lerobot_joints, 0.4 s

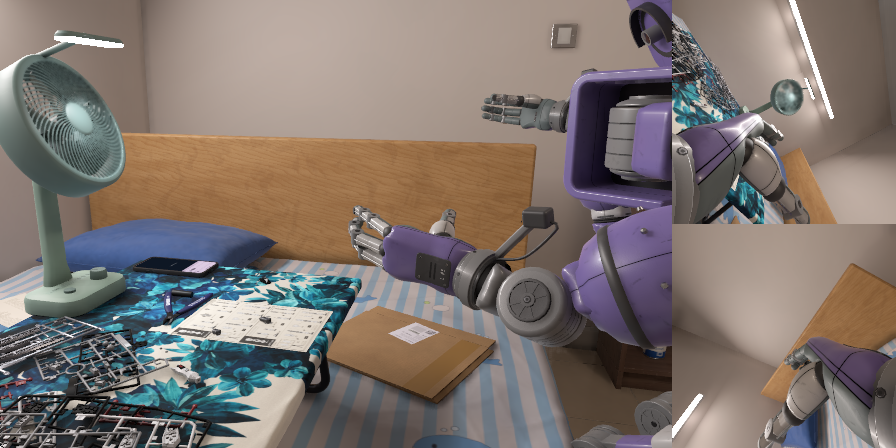R joints 63 -17 -18 138 -12 -71 96, 563 -14 553, 66 74 16, 75 -65 -12, 96, tips 15 -12 123, 21 106 124, 4 106 125, -13 107 122. L joints -52 22 58 125 39 40 125, 253 475 412, 86 -48 17, -49 -87 0, 96, tips 15 12 123, 21 -106 124, 4 -106 125, -13 -107 122. Torso joints 206. Camera -267 903 563, 82 -51 -24, -53 -85 1
{"right_j1.pos": 62.6, "right_j2.pos": -17.3, "right_j3.pos": -18.0, "right_j4.pos": 138.1, "right_j5.pos": -12.3, "right_j6.pos": -71.5, "right_j7.pos": 96.3, "right_grip.pos": 100, "right_thumb_x.pos": 14.9, "right_thumb_y.pos": -12.0, "right_thumb_z.pos": 123.1, "right_index_x.pos": 21.1, "right_index_y.pos": 105.6, "right_index_z.pos": 124.2, "right_middle_x.pos": 4.0, "right_middle_y.pos": 106.3, "right_middle_z.pos": 125.3, "right_ring_x.pos": -12.5, "right_ring_y.pos": 106.7, "right_ring_z.pos": 121.6, "left_j1.pos": -52.3, "left_j2.pos": 22.3, "left_j3.pos": 57.6, "left_j4.pos": 125.2, "left_j5.pos": 38.8, "left_j6.pos": 40.4, "left_j7.pos": 124.6, "left_grip.pos": 100, "left_thumb_x.pos": 15.0, "left_thumb_y.pos": 12.0, "left_thumb_z.pos": 123.1, "left_index_x.pos": 21.1, "left_index_y.pos": -105.6, "left_index_z.pos": 124.2, "left_middle_x.pos": 4.0, "left_middle_y.pos": -106.2, "left_middle_z.pos": 125.3, "left_ring_x.pos": -12.6, "left_ring_y.pos": -106.9, "left_ring_z.pos": 121.5, "t1.pos": 205.8}

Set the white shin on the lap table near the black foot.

{"right_j1.pos": 62.5, "right_j2.pos": -18.8, "right_j3.pos": -17.7, "right_j4.pos": 138.6, "right_j5.pos": -12.4, "right_j6.pos": -71.5, "right_j7.pos": 94.6, "right_grip.pos": 100, "right_thumb_x.pos": 14.9, "right_thumb_y.pos": -12.0, "right_thumb_z.pos": 123.1, "right_index_x.pos": 21.1, "right_index_y.pos": 105.6, "right_index_z.pos": 124.3, "right_middle_x.pos": 3.9, "right_middle_y.pos": 106.3, "right_middle_z.pos": 125.3, "right_ring_x.pos": -12.6, "right_ring_y.pos": 106.7, "right_ring_z.pos": 121.6, "left_j1.pos": -52.2, "left_j2.pos": 22.0, "left_j3.pos": 57.7, "left_j4.pos": 125.3, "left_j5.pos": 38.8, "left_j6.pos": 40.8, "left_j7.pos": 124.7, "left_grip.pos": 100, "left_thumb_x.pos": 15.0, "left_thumb_y.pos": 12.0, "left_thumb_z.pos": 123.1, "left_index_x.pos": 21.1, "left_index_y.pos": -105.6, "left_index_z.pos": 124.2, "left_middle_x.pos": 4.0, "left_middle_y.pos": -106.2, "left_middle_z.pos": 125.3, "left_ring_x.pos": -12.6, "left_ring_y.pos": -106.9, "left_ring_z.pos": 121.5, "t1.pos": 196.7}
